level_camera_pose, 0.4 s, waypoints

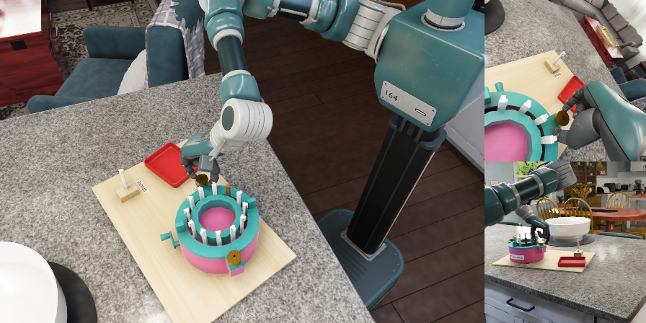R -92 613 493, 1 100 -4, -87 3 50, 19, tips 15 23 125, 15 71 126, 6 43 71, -10 40 65, -21 39 59. Base. Camera 721, 0 75 66, 100 1 0
R477653373501600496413503550019t500500500i500500500m500500500r500500500l500500500 B500500500

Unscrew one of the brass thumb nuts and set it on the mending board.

R477653373501600496413503549014t500505500i500495500m500500502
